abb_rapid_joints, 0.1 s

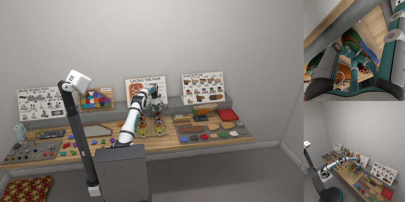R joints 21 59 48 -5 74 160, 720 -281 119, -5 -7 -100, -100 -1 5, 5, tips 0 -10 133, 111 -36 131, 7 8 133, -6 8 133, -113 -37 129. Torso joints 693. Base. Camera -838 -131 1203, 85 -6 -53, -10 -99 -5
MoveAbsJ [21.4,59.5,48.0,-5.2,73.8,159.6], vmax, fine, tool0;
g_MoveTo 4.5;
Set_thumb [0.0,-9.6,133.0];
Set_index [111.1,-35.9,130.9];
Set_middle [7.1,8.2,132.7];
Set_ring [-6.4,8.0,133.4];
Set_little [-112.5,-36.6,129.3];
Set_torso [692.6];
Set_base [0.0,0.0,0.0];

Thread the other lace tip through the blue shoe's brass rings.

MoveAbsJ [21.3,59.8,47.8,-5.1,73.7,159.6], vmax, fine, tool0;
g_MoveTo 1.1;
Set_thumb [0.0,-10.9,132.8];
Set_index [112.7,-36.2,129.3];
Set_middle [6.2,9.3,132.4];
Set_ring [-1.9,2.5,134.4];
Set_little [-113.2,-37.0,129.5];
Set_base [0.0,0.1,0.0];
